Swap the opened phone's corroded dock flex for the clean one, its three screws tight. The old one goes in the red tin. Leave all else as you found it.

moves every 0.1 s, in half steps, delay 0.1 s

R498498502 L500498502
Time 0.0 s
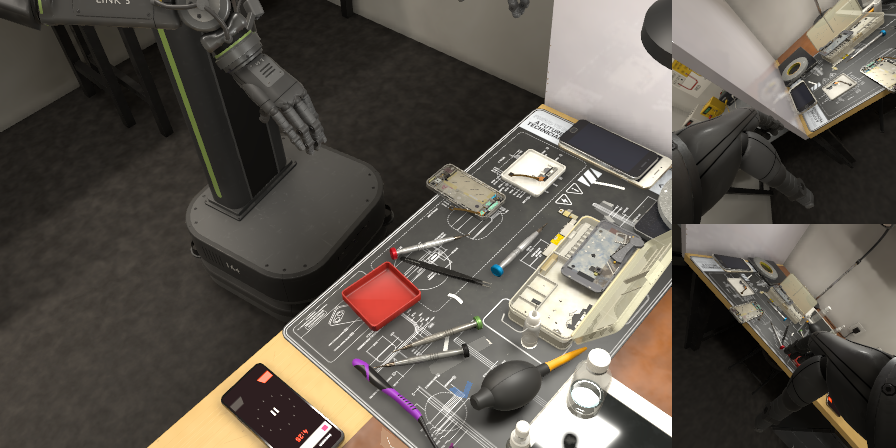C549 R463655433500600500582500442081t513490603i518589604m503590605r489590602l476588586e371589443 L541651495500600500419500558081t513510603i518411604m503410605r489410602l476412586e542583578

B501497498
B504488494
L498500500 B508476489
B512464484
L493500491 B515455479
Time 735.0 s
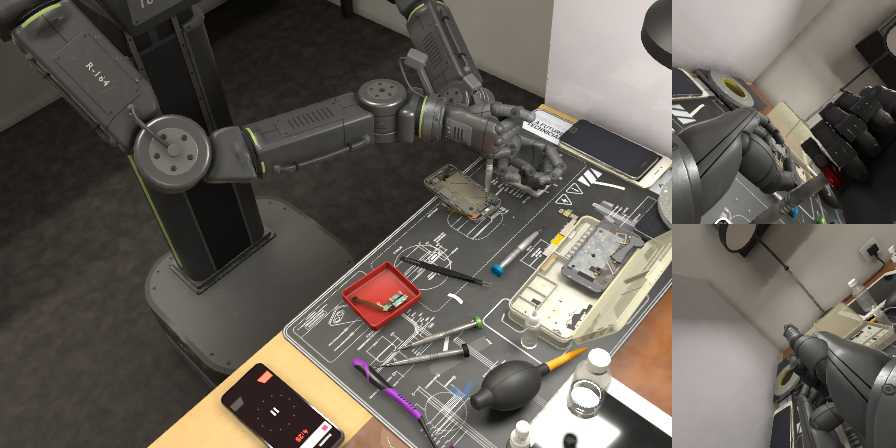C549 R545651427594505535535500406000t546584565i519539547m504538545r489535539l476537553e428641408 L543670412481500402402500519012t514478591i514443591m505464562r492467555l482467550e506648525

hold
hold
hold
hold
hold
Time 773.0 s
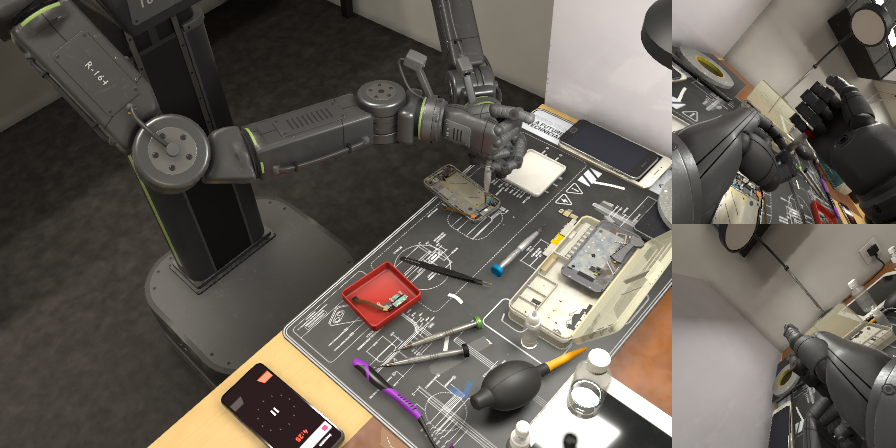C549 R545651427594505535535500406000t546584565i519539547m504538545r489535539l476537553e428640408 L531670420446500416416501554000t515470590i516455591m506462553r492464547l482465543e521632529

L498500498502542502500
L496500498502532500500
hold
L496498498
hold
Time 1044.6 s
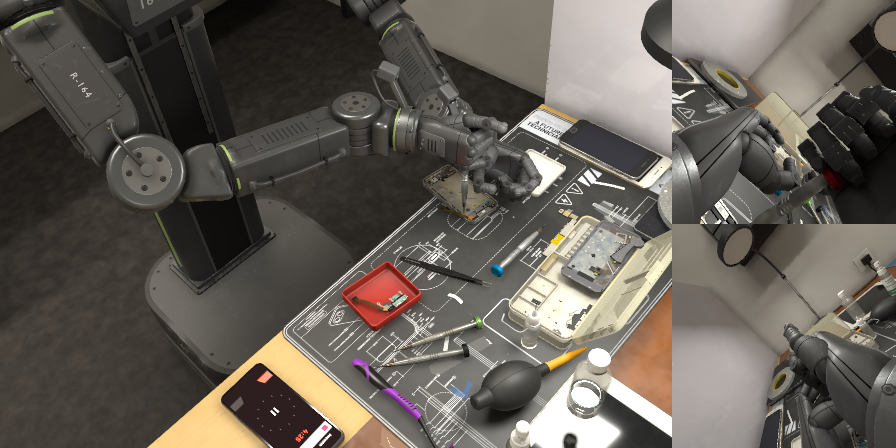C549 R536652423594505534535497406000t546584565i519539547m504538545r489535539l476537553e420642402 L535670407481500402402500519012t514478591i514443592m505464562r491466555l482467550e494657522

hold
hold
hold
hold
R498496500
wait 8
R498496500
hold
hold
hold
R496498502
hold
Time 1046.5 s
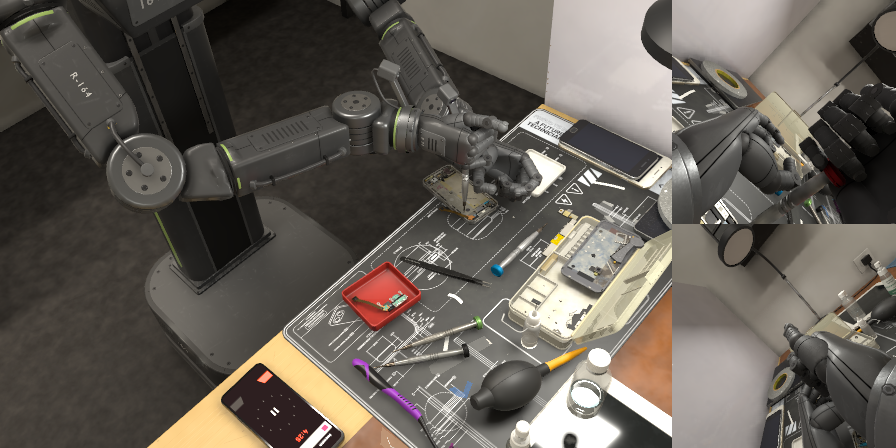C549 R536651423594504534535497406000t546584565i519539547m504538545r489535539l476537553e420642402 L535670407481500402402500519012t514478591i514443592m505464562r491466555l482467550e494657522

hold
R498498500
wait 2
L497498512
L497498523
L497498530
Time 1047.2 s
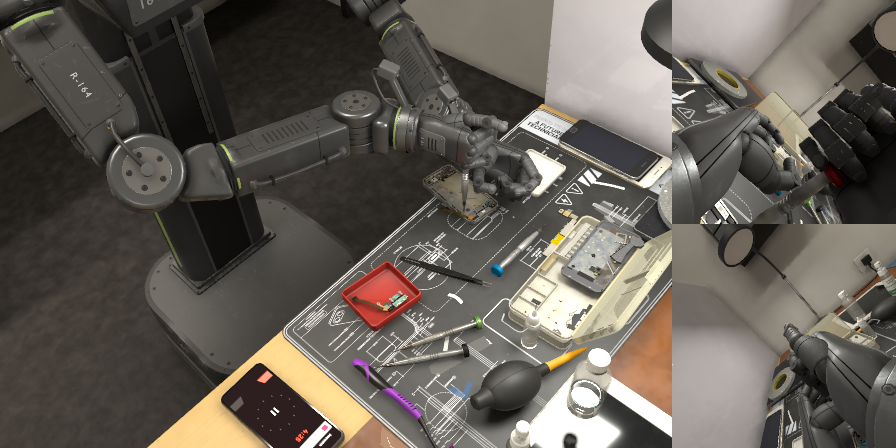C549 R536651423594504534535497406000t546584565i519539547m504538545r489535539l476537553e420642402 L535670408481500402402500519012t514478591i514443592m505464562r491466555l482467550e494657523

L497496530
L495496523
L491498513
L490498501
L491498493
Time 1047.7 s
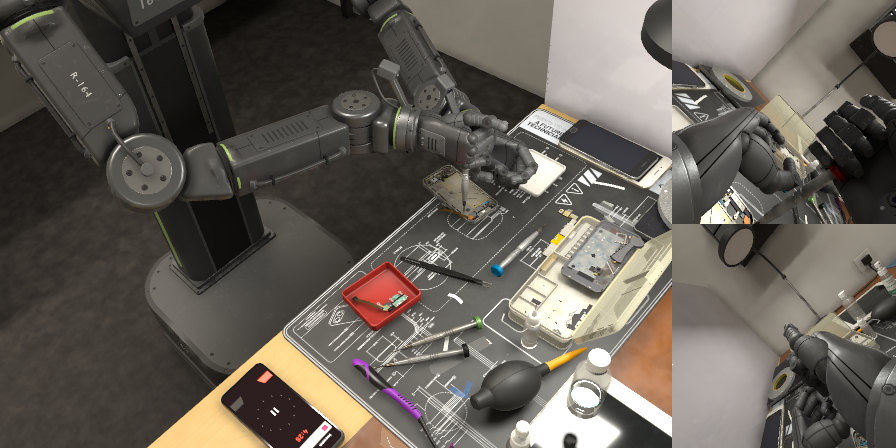C549 R536651423594504534535497406000t546584565i519539547m504538545r489535539l476537553e420642402 L534670413481500402402500519012t514478591i514443592m505464562r491466555l482467550e494656528

L495498489
L494498487
L494498487
L496498486
L497498488
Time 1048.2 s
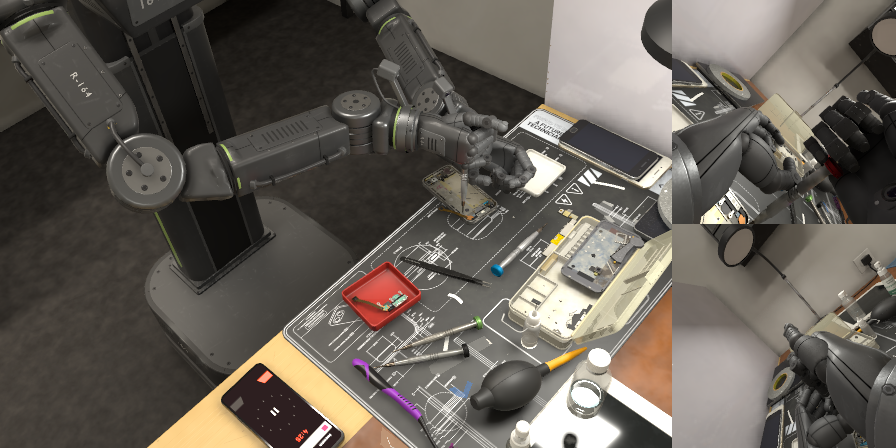C549 R536651423594504534534497406000t546584565i519539547m504538545r489535539l476537553e420642402 L533670411481500402402500519012t515478591i514443592m505464562r491466555l482467550e493657526

L497500488
L497500488
L497498488
L501498492
L506498495
